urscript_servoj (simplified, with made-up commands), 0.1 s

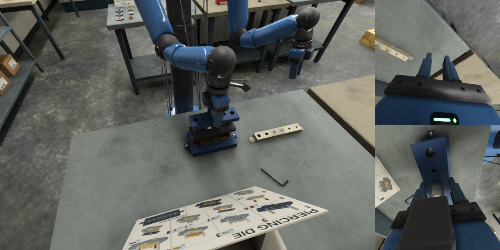R joints -21 35 78 0 -113 110, 591 -24 160, 0 0 -100, -100 0 0, 56. L joints 30 6 120 0 -113 0, 432 417 152, 19 11 -98, -50 86 0, 30. Torso joints 767. Base. Camera 996 -209 645, -62 13 -77, 24 97 -3
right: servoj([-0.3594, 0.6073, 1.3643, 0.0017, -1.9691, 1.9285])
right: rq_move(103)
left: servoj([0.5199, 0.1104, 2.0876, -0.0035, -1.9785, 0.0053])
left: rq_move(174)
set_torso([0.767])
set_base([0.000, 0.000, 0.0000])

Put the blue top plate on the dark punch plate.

right: servoj([-0.3607, 0.6021, 1.3720, 0.0012, -1.9711, 1.9253])
right: rq_move(130)
left: servoj([0.5223, 0.1069, 2.0925, -0.0021, -1.9785, 0.0037])
set_base([0.000, 0.000, -0.0001])
